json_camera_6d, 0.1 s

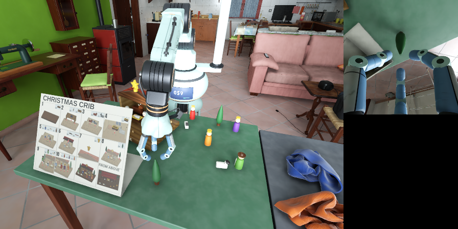R -53 123 562, -8 87 49, 19 49 -85, 36, tips 0 -26 147, 22 13 147, -23 13 146. Base. Camera 559, 0 -84 -54
{"arm": {"position": [-0.053, 0.123, 0.562], "rotation": [0.978, -0.024, 0.205, 0.190, 0.493, -0.849], "gripper": 0.036, "thumb": [0.000, -0.026, 0.147], "index": [0.022, 0.013, 0.147], "middle": [-0.023, 0.013, 0.146]}, "base": [0.000, 0.000, 0.000]}

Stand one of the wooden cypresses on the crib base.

{"arm": {"position": [-0.054, 0.127, 0.564], "rotation": [0.978, -0.023, 0.208, 0.192, 0.486, -0.853], "gripper": 0.036, "thumb": [0.000, -0.026, 0.147], "index": [0.023, 0.013, 0.147], "middle": [-0.023, 0.013, 0.146]}, "base": [0.000, 0.000, 0.000]}
